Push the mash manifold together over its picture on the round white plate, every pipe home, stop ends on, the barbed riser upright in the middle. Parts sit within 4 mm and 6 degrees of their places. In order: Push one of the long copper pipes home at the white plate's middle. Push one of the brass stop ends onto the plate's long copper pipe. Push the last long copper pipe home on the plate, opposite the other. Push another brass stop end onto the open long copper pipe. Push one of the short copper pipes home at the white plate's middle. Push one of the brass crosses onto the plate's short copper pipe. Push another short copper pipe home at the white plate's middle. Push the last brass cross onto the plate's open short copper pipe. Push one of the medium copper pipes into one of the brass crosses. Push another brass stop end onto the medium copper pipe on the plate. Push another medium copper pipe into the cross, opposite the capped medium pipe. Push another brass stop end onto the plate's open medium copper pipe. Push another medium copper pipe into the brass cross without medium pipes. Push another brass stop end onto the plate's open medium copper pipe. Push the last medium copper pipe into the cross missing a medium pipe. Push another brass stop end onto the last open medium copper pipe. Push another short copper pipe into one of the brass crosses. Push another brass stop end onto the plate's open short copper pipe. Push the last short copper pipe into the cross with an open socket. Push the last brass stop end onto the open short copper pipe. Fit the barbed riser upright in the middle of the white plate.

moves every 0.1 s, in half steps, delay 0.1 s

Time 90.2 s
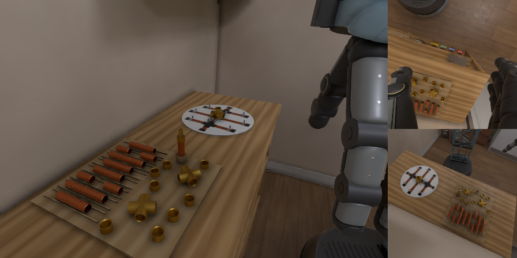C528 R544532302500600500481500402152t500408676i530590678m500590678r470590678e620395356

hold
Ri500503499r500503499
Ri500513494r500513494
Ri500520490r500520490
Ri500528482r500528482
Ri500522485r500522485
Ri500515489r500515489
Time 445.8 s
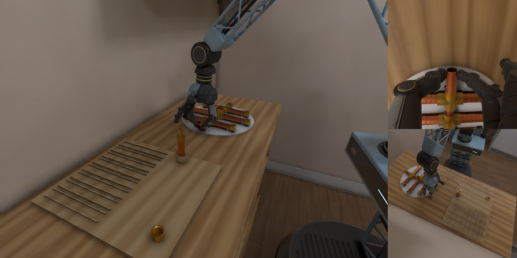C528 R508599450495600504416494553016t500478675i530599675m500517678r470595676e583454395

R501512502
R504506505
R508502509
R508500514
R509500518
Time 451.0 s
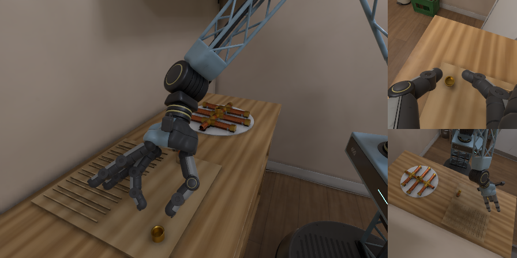C528 R484585330481568429402492518037t500468676i530625657m500529678r470624657e579456387

R501536502
R501516502
hold
hold
R500510503
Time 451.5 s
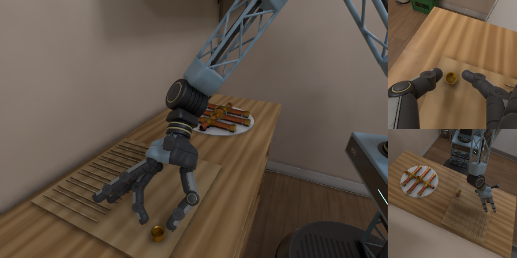C528 R484593330481567428402492519037t500468676i530625657m500529678r470624657e574460389

R499520506500500503500
R500530503
R501532502
R500528500
R500520500t500502500m500498500
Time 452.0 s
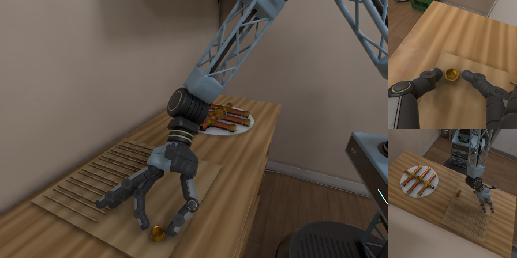C528 R484600331480567428402491519037t500468676i530625657m500529678r470624657e571463391

R500510500t500505500m500495500
hold
Rt500505500m500495500
Rt500505500m500495500
Rt500505500m500495500
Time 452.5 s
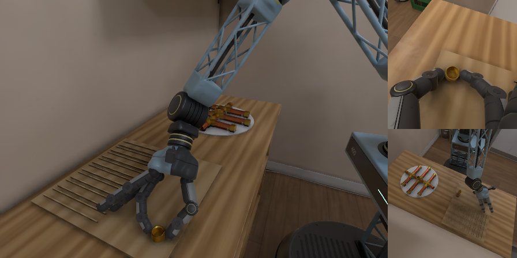C528 R484601331480567428402491519028t500472676i530625657m500524678r470624657e569465392

Rt500505500m500495500
Rt500503499i500499501m500495498r500500501
Rt500508497i500494505m500487495r500496504
Rt500513495i500493506m500480491r500493506
Rt500514494i500493506m500479491r500493506
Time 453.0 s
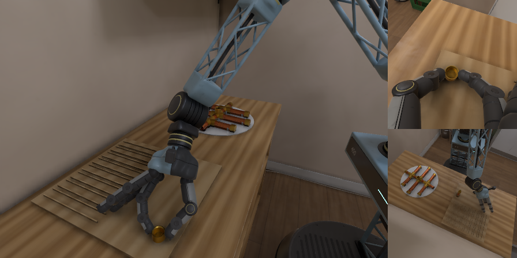C528 R484601331480567428402491519022t500475676i530622659m500521678r470623659e569465392

R500488500t500515495i500492506m500479492r500492506
R500472500i500492506r500492506
R500444500t500512496i500492506m500482494r500492506
R500422500t500507498i500492505m500489497r500492505
R500406500t500506498i500492505m500491497r500492505e551456474
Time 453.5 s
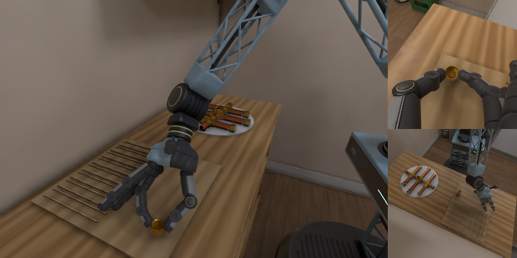C528 R484594331480567428402491519021t500476675i530611668m500521678r470611668e573462391

R502404499i500493504m500490497r500492505
R500404500i500493504m500489496r500492505
R502404506502502499500i500494503m500490496
R503414526510512497500i500495502
R505430547521522494500i500496502m500489496r500499500
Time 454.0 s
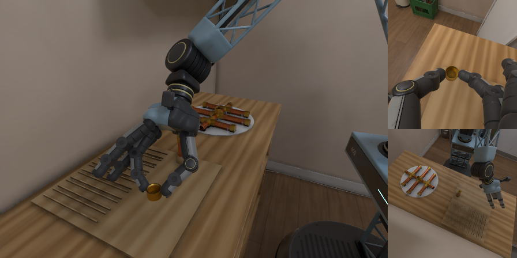C528 R484567333478569431403491522022t500475676i530599674m500521678r470600675e591448384

R508456571531534490500t500508498i500496502m500487496
R508480586537540488500t500510497m500484495r500499500
R508492589539544484500t500511496m500482493r500497501
R505498589536544481500t500513496i500498500m500481493
R502500586535542480500t500514495m500479492r500497501
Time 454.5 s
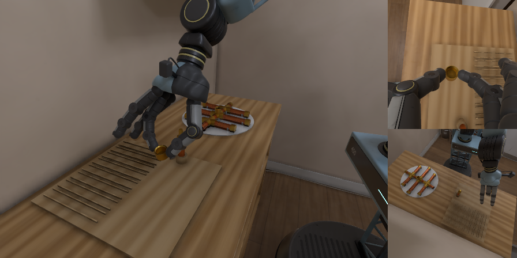C528 R486561352469586460413491548021t500475676i530596676m500520678r470597675e605441377

R503504587535542477500r500498501
R502502588534542475500
R503504590534544472500
R502504601534548465500
R501506610533552461500e424536479
